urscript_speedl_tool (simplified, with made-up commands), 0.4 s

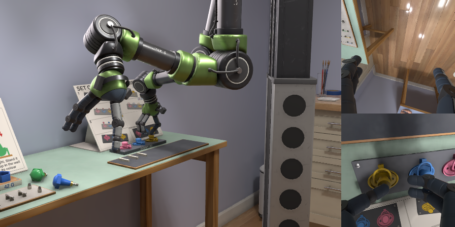R -100 399 1878, -13 98 -16, -60 -20 -78, 29, tips 0 -23 129, 12 23 131, -12 23 130. L -176 207 970, -33 93 -13, 79 20 -58, 126, tips 0 75 145, 12 -74 147, -12 -74 147. Base. Camera 1264, 0 16 99, 100 0 0

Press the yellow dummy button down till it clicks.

right: speedl(in_tool([0.000, -0.007, 0.020, -0.01, 0.01, 0.00]), a=5)
right: rq_move(192)
right: set_thumb([0.000, -0.004, 0.001])
right: set_index([0.000, 0.000, 0.000])
right: set_middle([0.000, 0.000, 0.000])
left: speedl(in_tool([0.000, 0.001, 0.000, 0.00, 0.00, 0.00]), a=5)
left: rq_move(0)
left: set_thumb([0.000, 0.000, 0.000])
left: set_index([0.000, 0.000, 0.000])
left: set_middle([0.000, 0.000, 0.000])
set_base([0.000, 0.000, 0.000])
